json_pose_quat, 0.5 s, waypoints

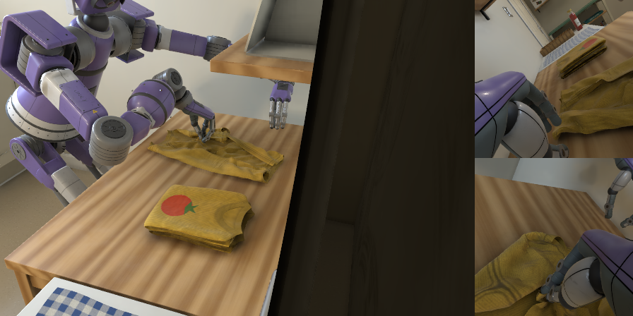R 405 89 27, 0 0 -100, 77 64 0, 0, tips 13 46 123, 22 48 125, 1 51 126, -13 47 121. L 623 171 82, 8 -34 -94, -20 92 -35, 25, tips 15 -27 124, 21 -66 125, 4 -66 125, -13 -67 121. Base. Camera 940 -932 592, -32 81 -49, 92 39 3
{"right": {"position": [0.405, 0.089, 0.027], "rotation": [0.000, -0.425, -0.905, -0.001], "gripper": 0.000, "thumb": [0.013, 0.046, 0.123], "index": [0.022, 0.048, 0.125], "middle": [0.001, 0.051, 0.126], "ring": [-0.013, 0.047, 0.121]}, "left": {"position": [0.623, 0.171, 0.082], "rotation": [0.020, -0.104, 0.979, -0.174], "gripper": 0.025, "thumb": [0.015, -0.027, 0.124], "index": [0.021, -0.066, 0.125], "middle": [0.004, -0.066, 0.125], "ring": [-0.013, -0.067, 0.121]}, "base": [0.000, 0.000, 0.000]}

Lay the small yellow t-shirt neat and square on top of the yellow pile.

{"right": {"position": [0.406, 0.089, 0.023], "thumb": [0.020, 0.078, 0.106], "index": [0.019, 0.028, 0.115], "middle": [0.005, 0.038, 0.119], "ring": [-0.013, 0.048, 0.121]}, "left": {"index": [0.021, -0.067, 0.125]}}
